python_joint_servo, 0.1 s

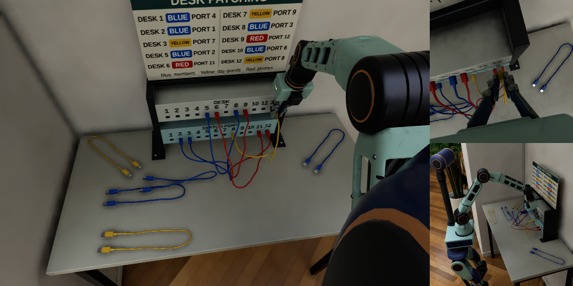R joints -13 30 -14 91 14 42 -16, 644 35 222, 32 5 -95, 15 -99 0, 13. Torso joints 402. Base. Camera -2 252 820, 64 -1 -77, 1 -100 2
arm.servo_j([-0.220, 0.522, -0.245, 1.589, 0.240, 0.731, -0.279])
arm.gripper.move(0.013)
torso.move(0.402)
base.move(0.000, 0.000, 0.000)

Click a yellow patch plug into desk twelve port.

arm.servo_j([-0.216, 0.535, -0.242, 1.576, 0.243, 0.729, -0.281])
arm.gripper.move(0.007)
